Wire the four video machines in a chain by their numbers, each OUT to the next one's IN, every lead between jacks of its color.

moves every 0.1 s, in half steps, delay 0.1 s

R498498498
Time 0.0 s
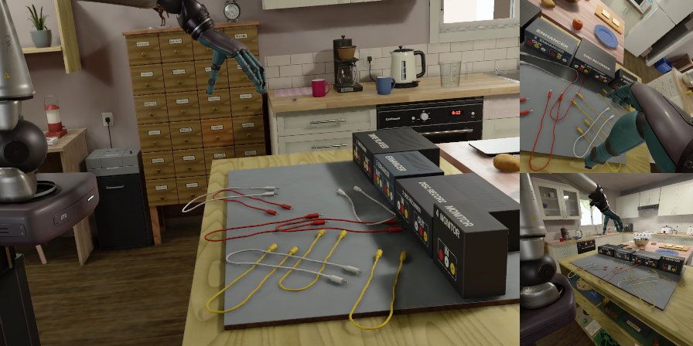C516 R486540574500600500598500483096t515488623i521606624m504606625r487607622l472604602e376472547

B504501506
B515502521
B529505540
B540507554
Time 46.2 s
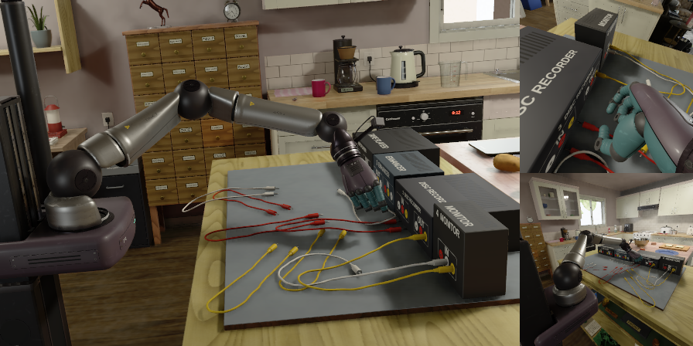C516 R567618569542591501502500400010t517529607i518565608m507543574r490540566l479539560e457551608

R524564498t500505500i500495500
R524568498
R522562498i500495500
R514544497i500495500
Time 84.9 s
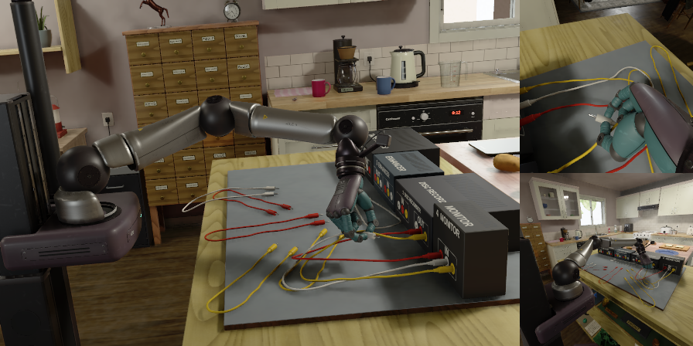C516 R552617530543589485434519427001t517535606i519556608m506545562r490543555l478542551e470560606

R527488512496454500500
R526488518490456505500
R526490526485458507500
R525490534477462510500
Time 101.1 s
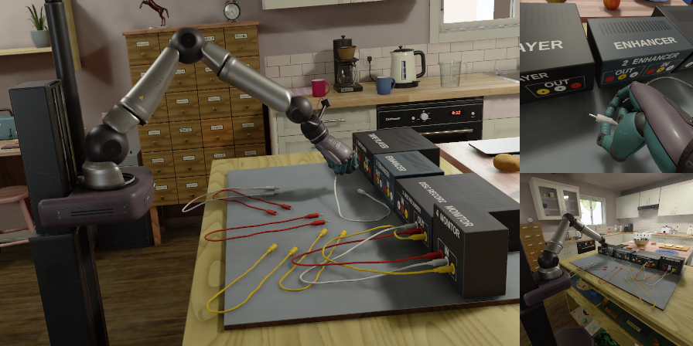C516 R553619659510590543578520441001t518535606i519556608m507545563r490543556l478542551e449522661

R500496528507548508500
R502498530507548508500
R502498528507548508500
R502498530506546506500
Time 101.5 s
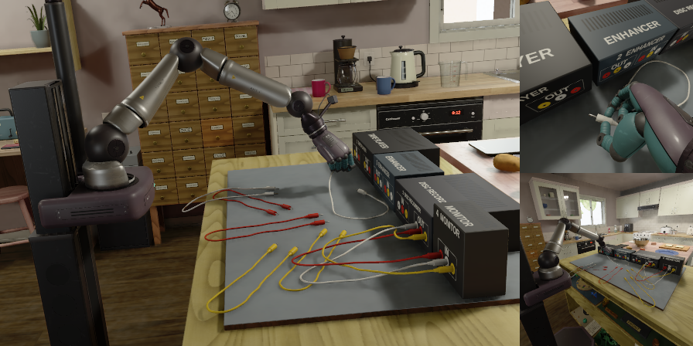C516 R554618664517589543558526423001t518535606i519556608m507545563r490543556l478542551e446530673

R502496528508546505500
R502498528508548503500e499552542
R504500528510548503500e503554536
R506504530510546503500
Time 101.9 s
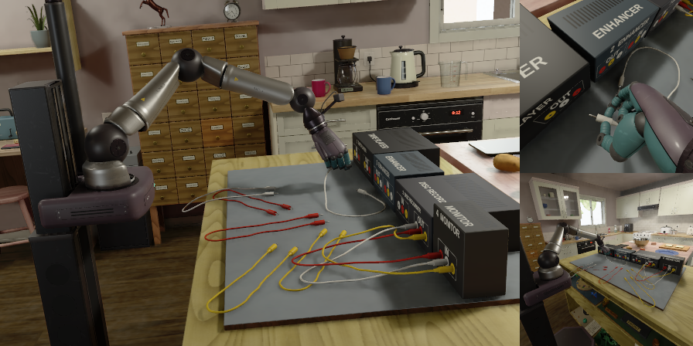C516 R555618669526588540534531411001t518535606i519556608m507545563r490543556l478542551e445538681

R510508529510544503500
R516514525508540503500
R524522520506534502500
R525526514506524502500
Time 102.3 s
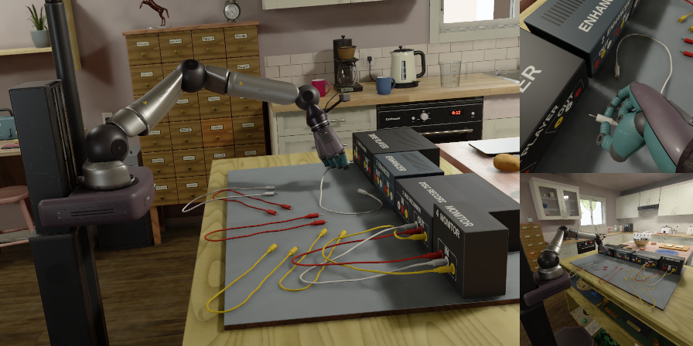C516 R557620674534586537511536407001t518535606i519556608m507545563r490543556l478542551e448547683

R525526506
R516518501502504500500
hold
hold
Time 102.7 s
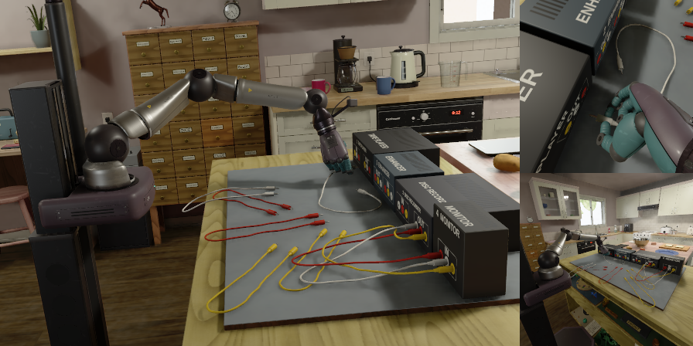C516 R562624675537586536503537407001t518535606i519556608m507545563r490543556l478542551e452552682

R500498498
hold
hold
R498498498
hold
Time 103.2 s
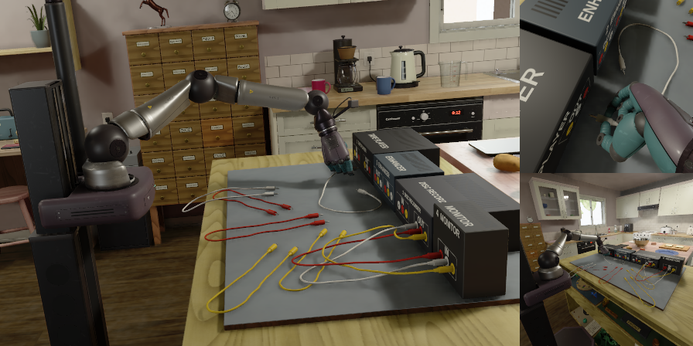C516 R562624676537586536504537407001t518535606i519556608m507545563r490543556l478542551e452552682

hold
R498496496
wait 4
R504498498500502502500
R508498497500504502500
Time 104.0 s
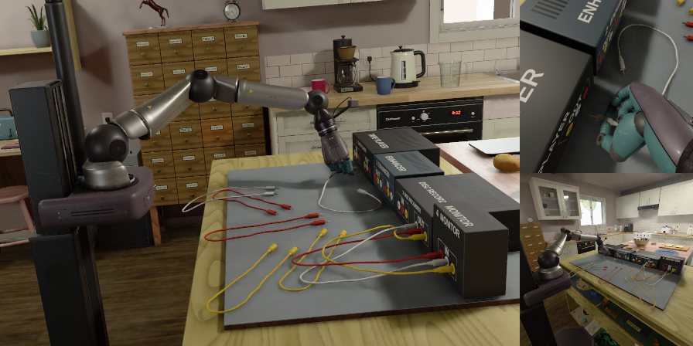C516 R562624675537586536504537407001t518535606i519556608m507545563r490543556l478542551e452552681

R512498497500504502500
R514498499500504502500
R514498499
R514498499
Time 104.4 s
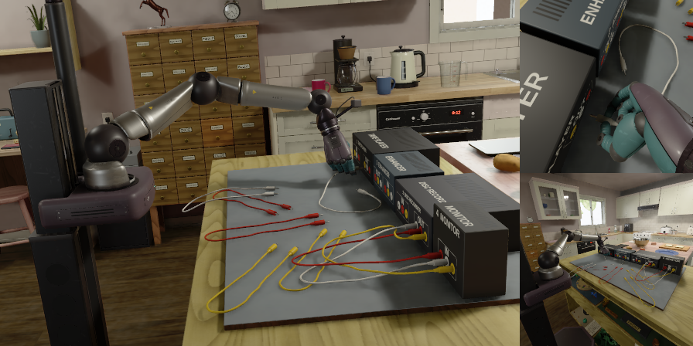C516 R564624675536586535501537407001t518535606i519556608m507545563r490543556l478542551e455554679

R514498497
R512498499
R512498499
R512498499
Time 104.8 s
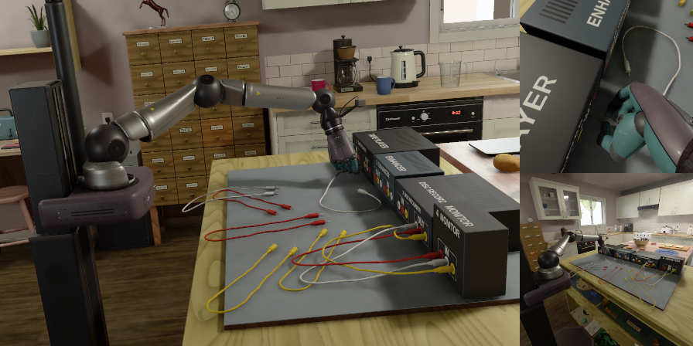C516 R567624675536586535501537407001t518535606i519556608m507545563r490543556l478542551e458556677

hold
hold
Rt502508497i502492496
Rt502509496i502491495
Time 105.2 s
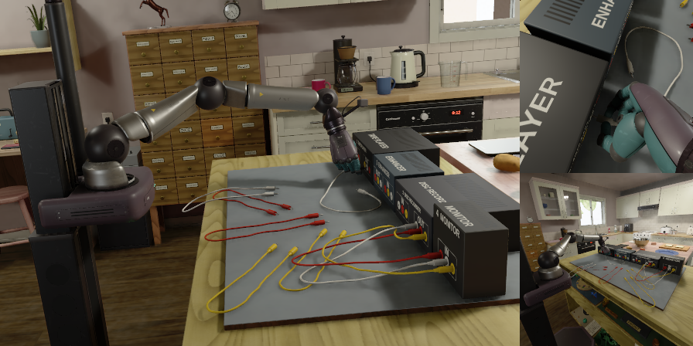C516 R568624676536586535501537407001t517535606i519556608m507545563r490543556l478542551e459557677

Rt502511495i502490494
Rt502512493i502488492
R502496500t503518489i503483488
R504496500
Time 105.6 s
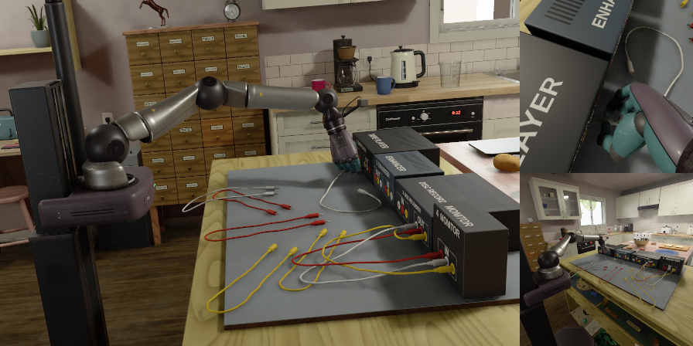C516 R568624676536586535501537407000t517535606i519556608m507545563r490543556l478542551e459557677

R508496497t502515491i503485490
R510496497t503517490i504483489
R514496497t503519489i504482487
R518496497t504520488i504481486
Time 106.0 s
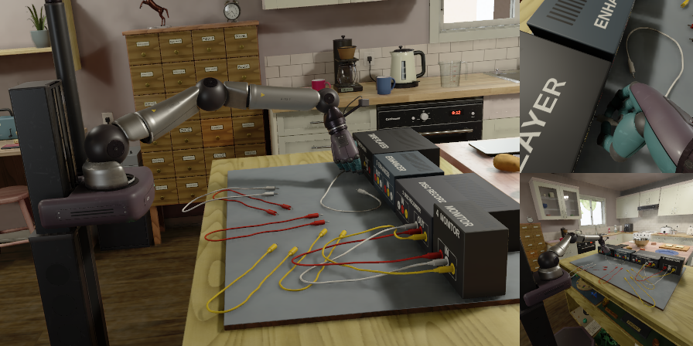C516 R569624676536586535501537407000t517535606i519556608m507545563r490543556l478542551e460558675

R518496497
R514494499500500500500
R508492501
R508494501
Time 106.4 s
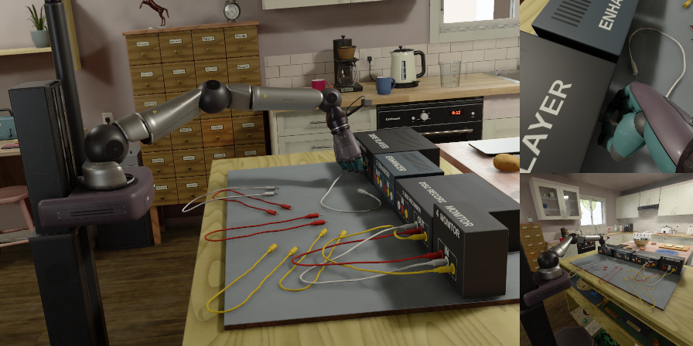C516 R571624676536587535500537407000t516536606i519556608m507545563r490543556l478542551e462559673

R504496500
R498498498
R496498496
hold
